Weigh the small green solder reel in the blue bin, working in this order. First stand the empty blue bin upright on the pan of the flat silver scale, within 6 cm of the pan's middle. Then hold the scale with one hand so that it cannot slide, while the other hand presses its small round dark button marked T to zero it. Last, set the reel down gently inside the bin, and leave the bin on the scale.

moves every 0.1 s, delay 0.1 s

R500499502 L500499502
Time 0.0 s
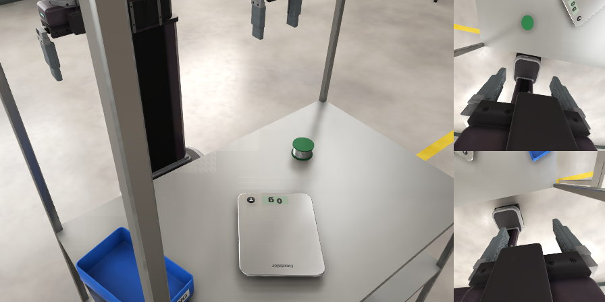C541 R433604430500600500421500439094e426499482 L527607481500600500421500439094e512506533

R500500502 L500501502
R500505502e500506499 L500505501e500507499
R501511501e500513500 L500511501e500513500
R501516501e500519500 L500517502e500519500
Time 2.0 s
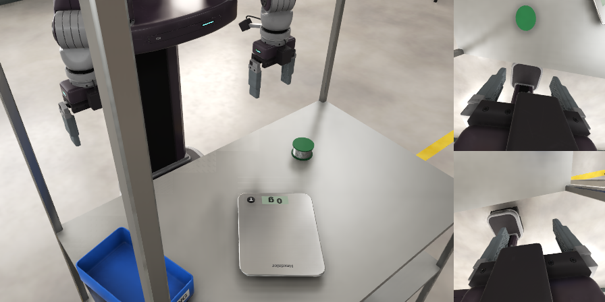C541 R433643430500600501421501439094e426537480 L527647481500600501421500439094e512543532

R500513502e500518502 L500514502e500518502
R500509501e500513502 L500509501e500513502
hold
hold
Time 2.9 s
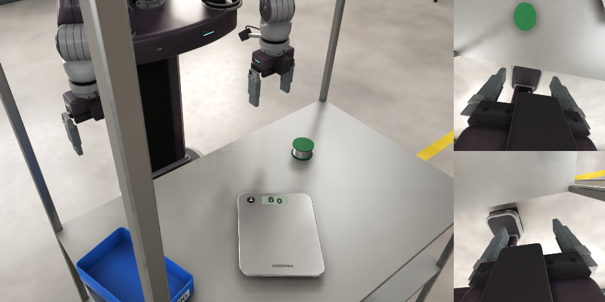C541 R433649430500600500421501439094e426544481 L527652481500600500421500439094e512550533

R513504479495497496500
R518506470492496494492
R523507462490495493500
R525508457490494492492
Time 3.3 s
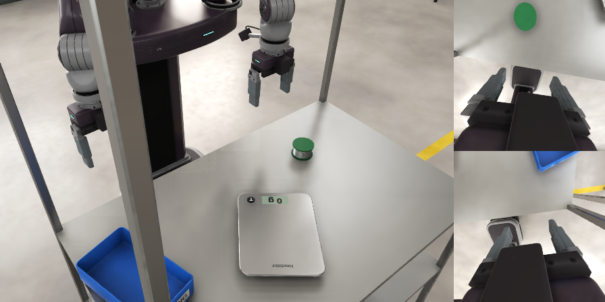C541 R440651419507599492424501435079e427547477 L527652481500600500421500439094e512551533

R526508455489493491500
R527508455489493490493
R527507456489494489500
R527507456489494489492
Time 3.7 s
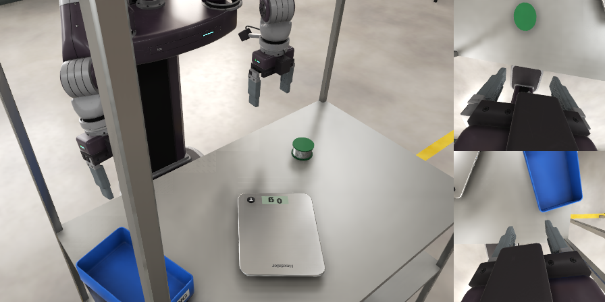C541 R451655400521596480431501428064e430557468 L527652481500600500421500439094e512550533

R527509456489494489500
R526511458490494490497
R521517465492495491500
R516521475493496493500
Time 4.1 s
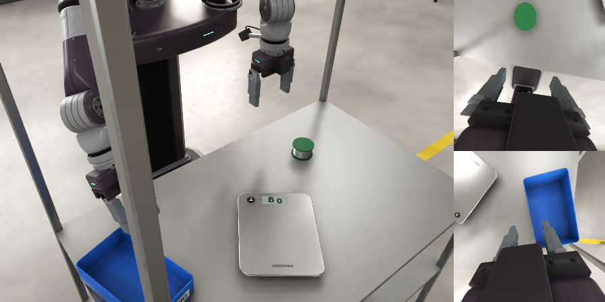C541 R463660382537588471438500422053e431571459 L527652481500600500421500439094e512550533

R508519487
R503513496
hold
R500501502499500499500
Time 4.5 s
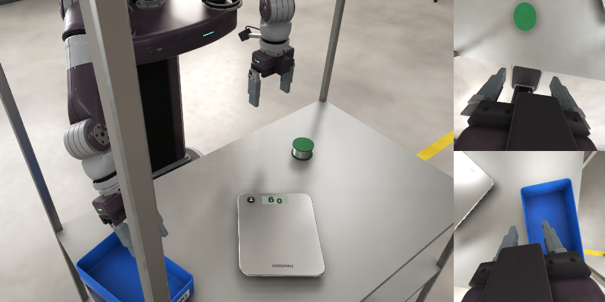C541 R466668376542585468440500420053e432583454 L527652481500600500421500439094e512550533

hold
R500499501
R500499501
R501504502
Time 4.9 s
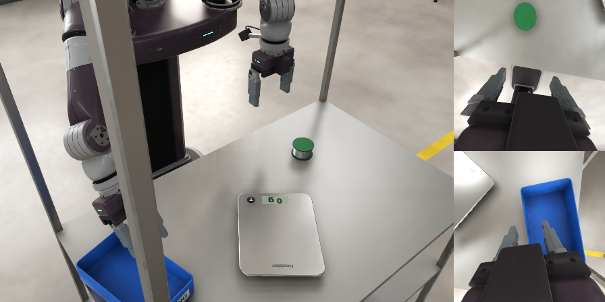C541 R466668376542585468440500420053e431583454 L527652481500600501421500439094e512550533

R502511504
R502521505
R502527504
R501524503
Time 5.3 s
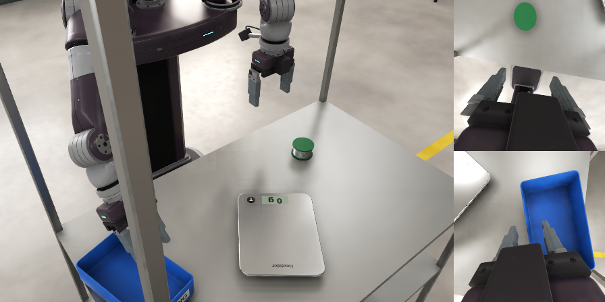C541 R466675378542585468440500420053e432586454 L527652481500600500421500439094e512550533

R500516502
R500507502
hold
hold
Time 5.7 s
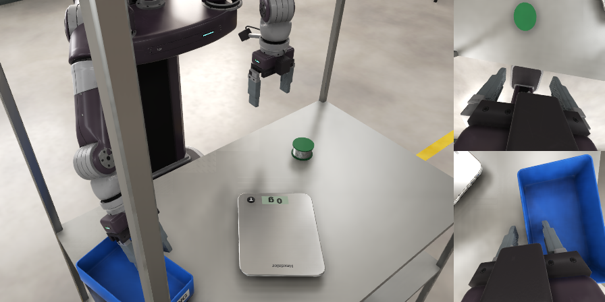C541 R466682378542585468440500420053e432592453 L527652481500600501421500439094e512550533

R500498501500500500460
R500498501500500500460
R500498501500500500460
R500499502500500500486
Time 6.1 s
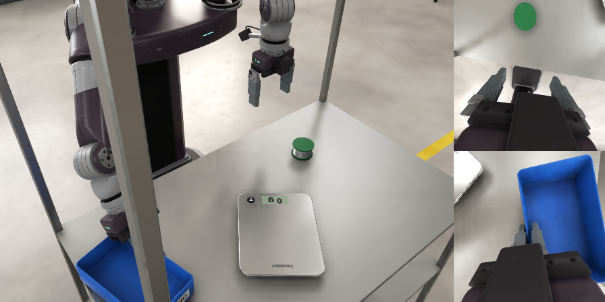C541 R466682378542585468440500420007e432592453 L527652481500600501421500439094e512550533

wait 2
R500498501
R500492501
R501484501
R501472502
R500465502
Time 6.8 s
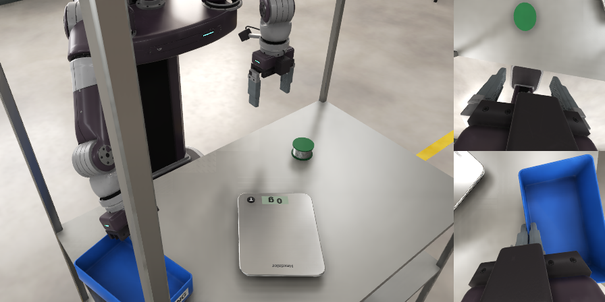C541 R466679378542585468440500420007e432590453 L527652481500600501421500439094e512550533

R500469502
R500479501
R500489501
hold
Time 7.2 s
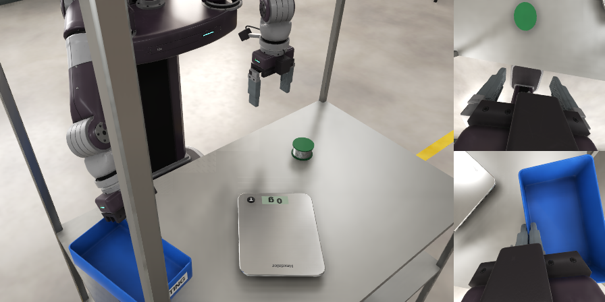C541 R467667378542585468440500420007e432581455 L527652481500600501421500439094e512550533

hold
hold
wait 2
R500497502
hold
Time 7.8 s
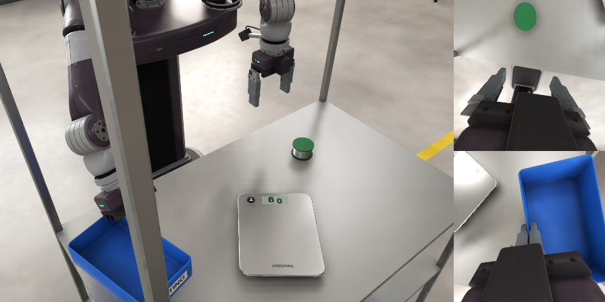C541 R466667378542585468440500420007e432581455 L527652481500600501421500439094e512550533

hold
hold
R506498505499499500500
R513498508499496500500
R524498513499492500500
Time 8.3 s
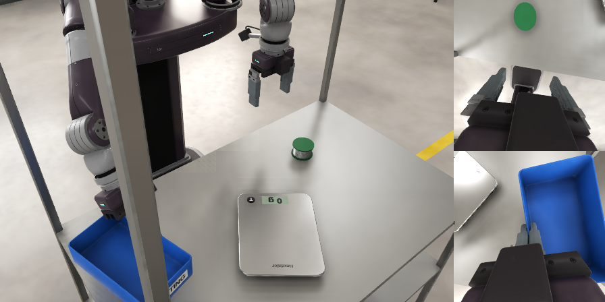C541 R467666379543585468440500420007e432580456 L527652481500600501421500439094e512550533

R534498518500489500500
R543498522500486500500
R547498524500485500500
R548499525500484500500
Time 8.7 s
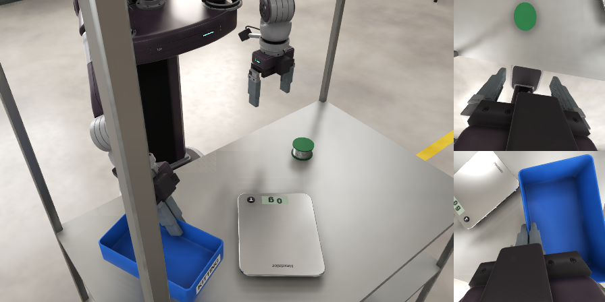C541 R481666385547585475453500412007e439580457 L527652481500600501421500439094e512550533

R548499526500484500500
R548498526499484500500
R548498525499484499500
R548499525500484499500
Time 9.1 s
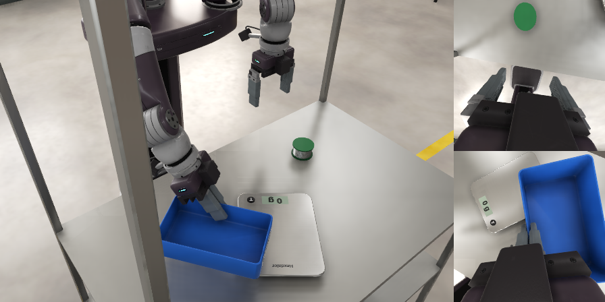C541 R502667396551585487476500403007e449582460 L527652481500600501421500439094e512550533

R546502524500485500500
R535510519499488500500
R523517513499493499500
R510518506500497499500
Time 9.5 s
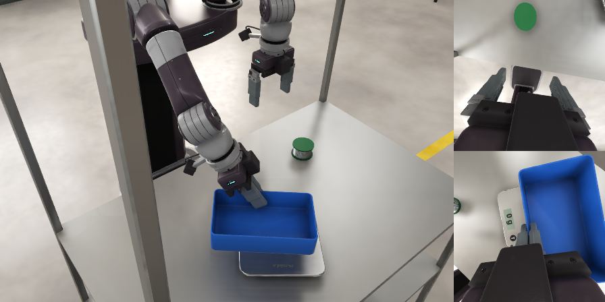C541 R521669406552585499497500400007e458590461 L527652481500600500421500439094e512550533

R502514502
R499511501
R500507501
R500503501
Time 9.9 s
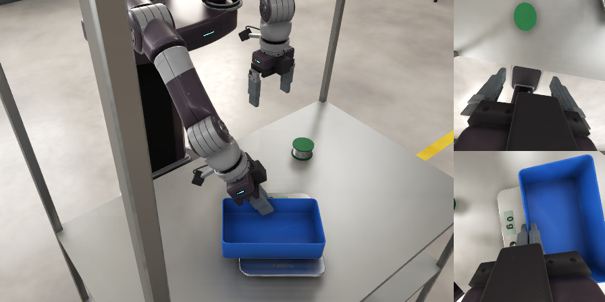C541 R523676407553585500500500400007e460596461 L527652481500600501421500439094e511550533

hold
R499499501
hold
hold
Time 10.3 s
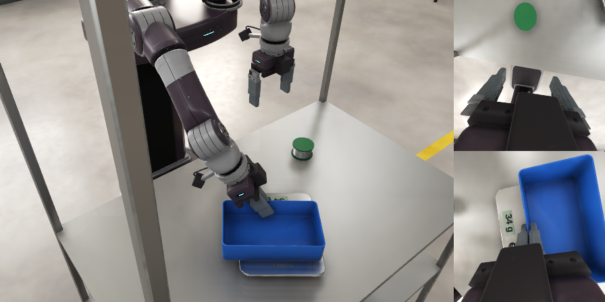C541 R523677407553585500500500400007e460598461 L527652481500600501421500439094e512550533

hold
hold
R499499501
hold
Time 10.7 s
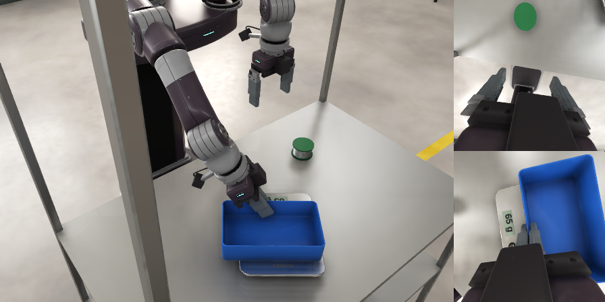C541 R523677407553585500500500400007e460598461 L527652481500600501421500439094e512550533

hold
hold
R499499502500500500529
hold
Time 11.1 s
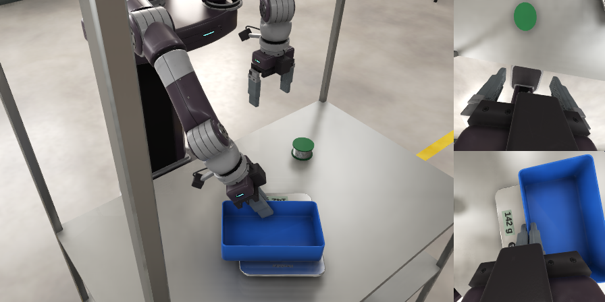C541 R523677407553585500500500400007e460598461 L527652481500600501421500439094e512550533

R500499501
hold
R500496501 L501500498499500500495
R499490502 L503500493497501499500
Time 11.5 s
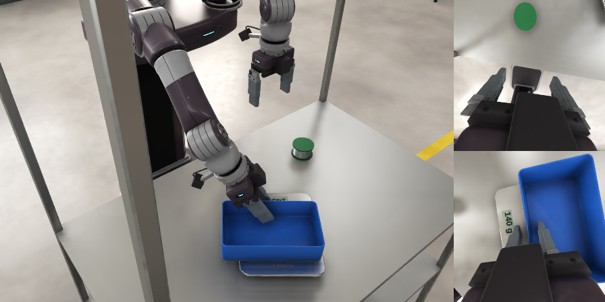C541 R523677407553585500500500400036e460598461 L527652481500600501421500439094e512550533

R499481502 L505501483494502497487
R500469502 L508502470491504495500
R497466509500500503477 L511503459487506494484
R492472523500500509500 L513504453485506494500
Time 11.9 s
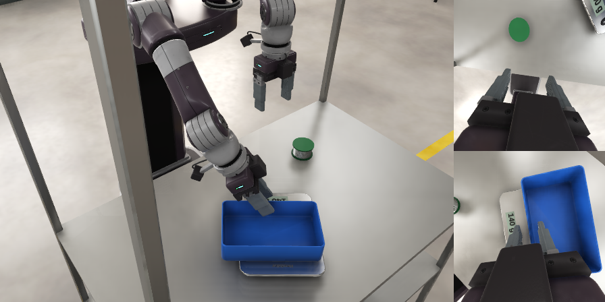C541 R523670407553585500500500400036e460592461 L529653473504600493419499442076e512553530

R490488530500500511469 L514504450484506494484
R491510527500500510500 L513504450483507494500
R494523519501499507500 L513504450483508494483
R497520509 L513503449483507494500
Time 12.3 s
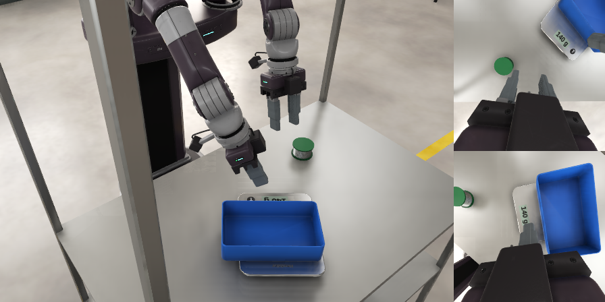C541 R520665417542591499500499400000e461578468 L535656452510595471413494451044e513561524

R499511503 L513503449483507495484
R500504502 L512503450482508495500
R500500502 L511510454483507495489
L510522461485506496500
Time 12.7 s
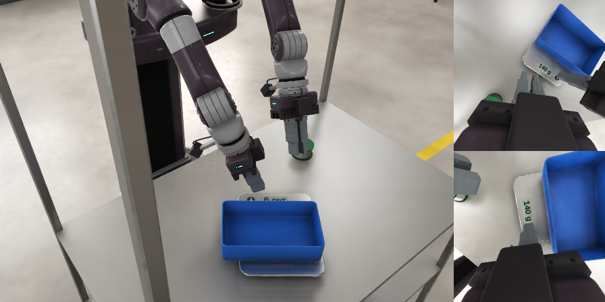C541 R519671419540592500500500400000e462581467 L540658430512585449408490462011e516573517

L507531473489505497500
L504535487
L501532497
L500525501
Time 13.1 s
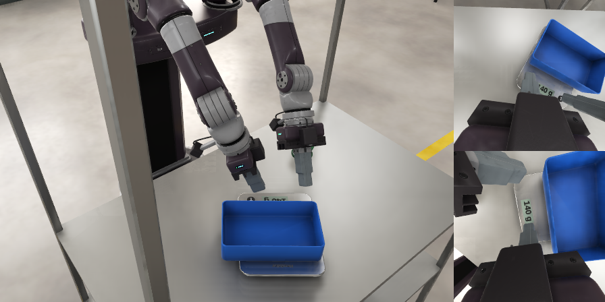C541 R519671419540592500500500400000e462581467 L544671417512576437405490470000e519591512

L500517501
L500511501
L500506501
L500505502
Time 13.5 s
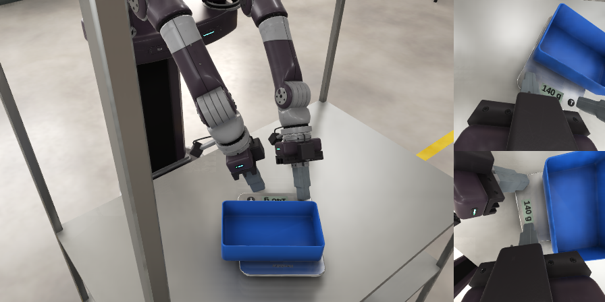C541 R519671419540592500500500400000e462581467 L544679417512576436405490470000e519598511

L500506502
hold
hold
hold
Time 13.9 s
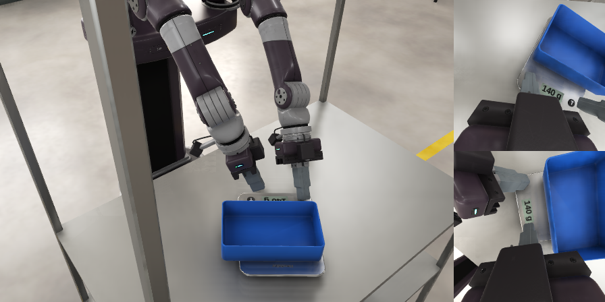C541 R519671419540592500500500400000e462581467 L544679417512575435405490470000e519599511

hold
R501499500
hold
R501500500
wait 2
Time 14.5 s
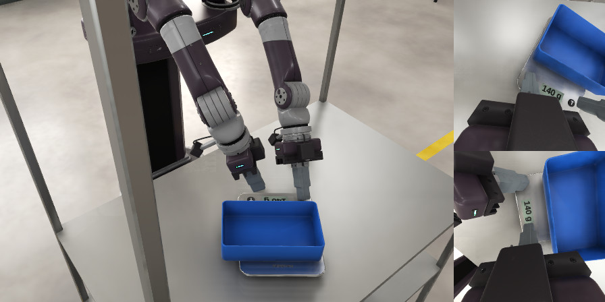C541 R519671419540592500500500400000e462581467 L544679417512575435405490470000e519599511

R500503501
R500509501
R499515501
R499517501
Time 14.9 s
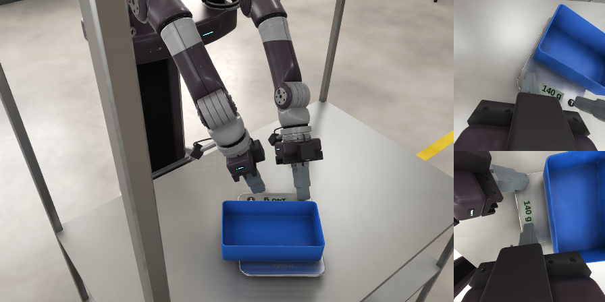C541 R519673419540592500500500400000e463583467 L544679417512575435405490470000e519599511

R499513501
R500508501
R500505501
R501504501
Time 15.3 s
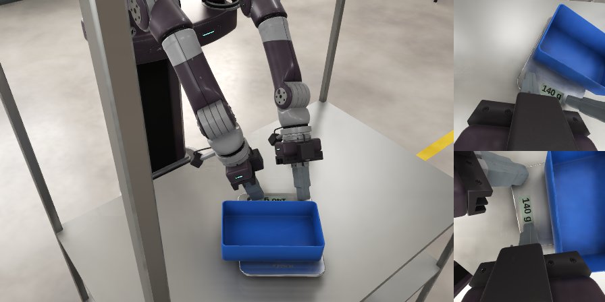C541 R519679419540592500500500400000e463587466 L544679417512575435405490470000e519599511

hold
R501503501
hold
L499506501
hold
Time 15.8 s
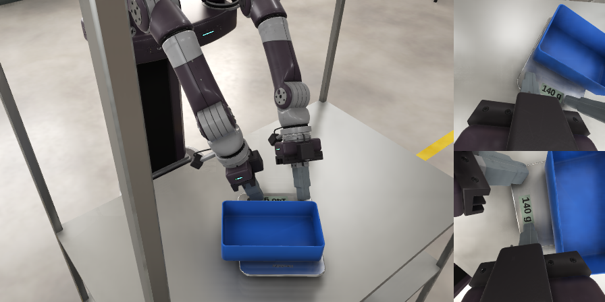C541 R519680419540592500500500400000e463587466 L544679417512575435405490470000e519599511

hold
R500500501
R501498501
R501492501
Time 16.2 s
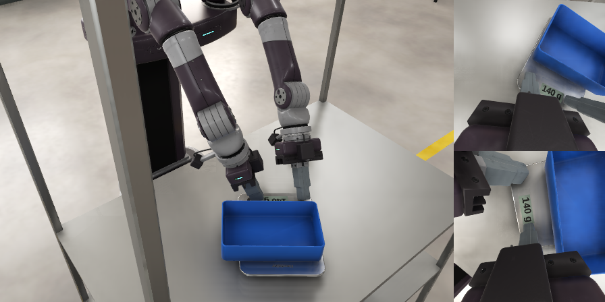C541 R519680419539592500500500400000e463587466 L544679417512575435405490470000e519599511

R500486500 L500506502
R500481500
R500478500
R500480501
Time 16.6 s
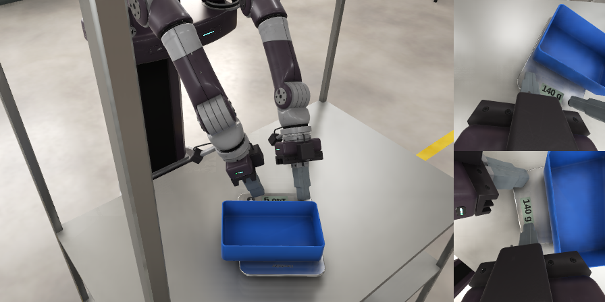C541 R519674419540592500500500400000e462583467 L544679417512575435405490470000e519599511

R500483501
R500488500
R500493500
hold
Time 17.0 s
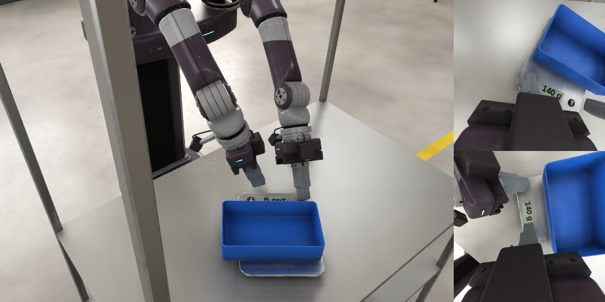C541 R519667419540592500500500400000e462579468 L544679417512575435405490470000e519599511

L499505501
L499500502
L499492502
L500476505
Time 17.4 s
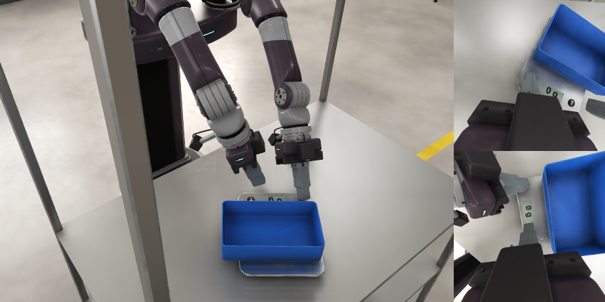C541 R519667419540592500500500400000e462578468 L544679417512575435405490470000e519598511

L500462511501499501514
L500466528504498502510
R500499503499501500514 L501476545507497502519
R504499506499502500507 L501486554509496502500
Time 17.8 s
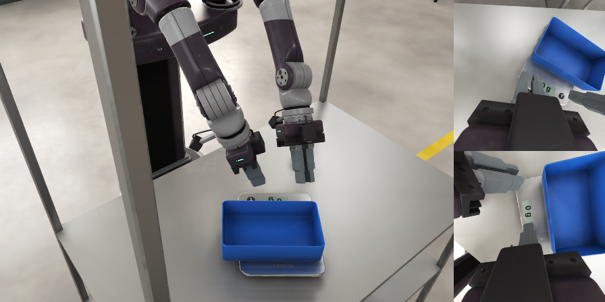C541 R519667419540592500500500400000e461578468 L543667422512577437406489469014e519584515

R508498511500504499504 L501492557510496503514
R514498519500509497500 L501494558510495503500
R520496527499513495516 L501494559510495503524
R524496534499516494500 L501494560511496503500
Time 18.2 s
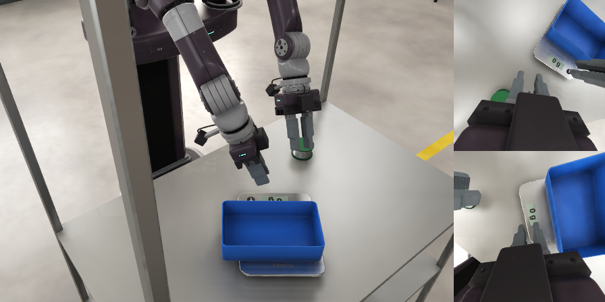C541 R522667423541591497493500400018e463575471 L544662445513585448408490461028e518566524

R526496536499517494516 L501495560511496503509
R527496537499517494500e516485526 L501495559510496503500e501487513
R527496536498517494516 L501494558510496503509
R527496536497517494500 L500493559510496504500
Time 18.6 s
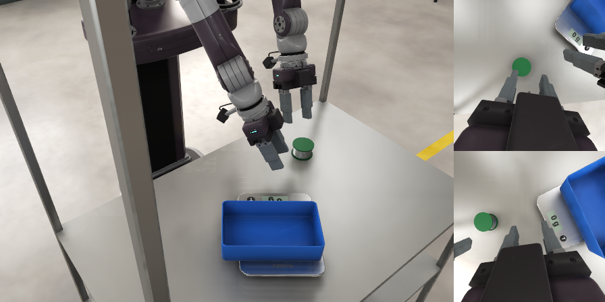C541 R533665438547587484469500405050e468567483 L544660470512591461411492455047e518554534

R526496537497517494516 L500494559510495504509
R526495536497517494500 L500494559510496503500
R526498535497517494512 L500494558511496503510
R523505532497515495500 L500494558511496504500
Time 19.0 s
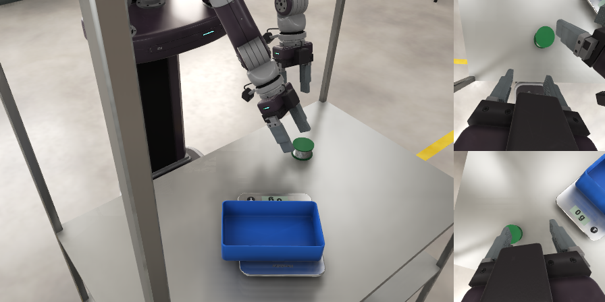C541 R545664454548582468445500417082e477563495 L544657494509596474414494449065e518545546

R519511527497513496500 L500493558510496504509
R512514517498508497500 L499493558510496504500
R504514507 L498493557510496504507
R500508501 L498493553509497503500
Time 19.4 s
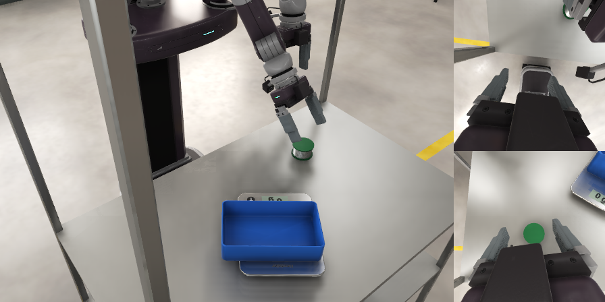C541 R552668465544578456430500429094e486568505 L544654519505599487418496443084e518539557

L498494546508497503503
L498495535507498502500
L499497522505498501500
L500498510
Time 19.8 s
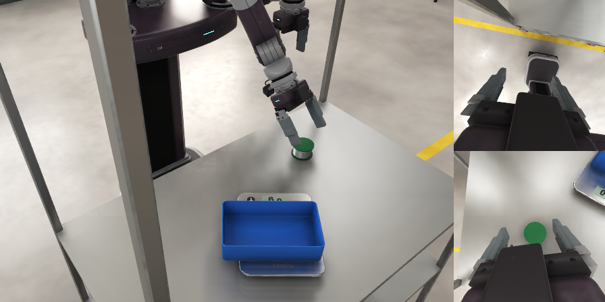C541 R553670465545578456430500429094e487569505 L544652538500600497420499440094e516535566

L499499504502500500500
hold
hold
hold
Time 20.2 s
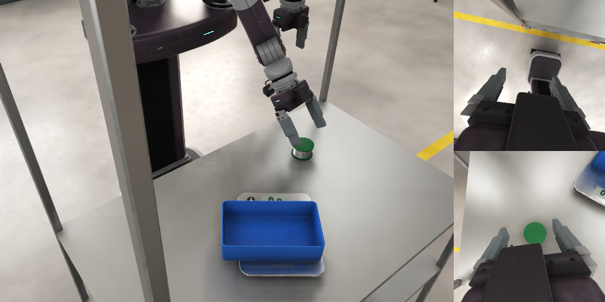C541 R553670465545578456430500429094e487569505 L544651540500600500421500439094e516535567

hold
L498498500
R498499500
hold
L499499501
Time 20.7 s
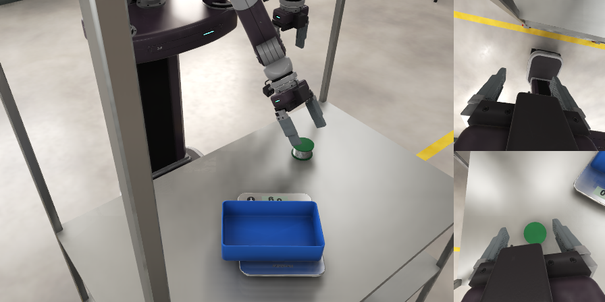C541 R553670465545578456430500429094e487569505 L544651540500600500421500439094e516535567

hold
hold
R497503500
R495509499
R495518498
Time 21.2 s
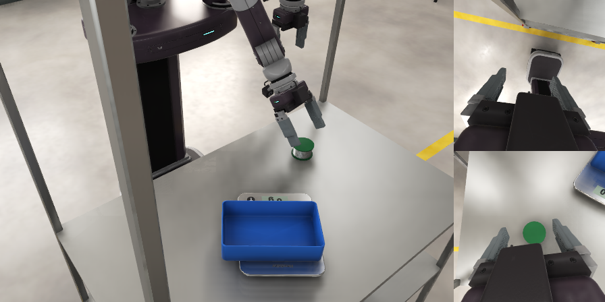C541 R552672465545578456430500429094e487570504 L544651540500600500421500439094e516535567

R496524498
R497521499
R498513500
R498506501500500500500
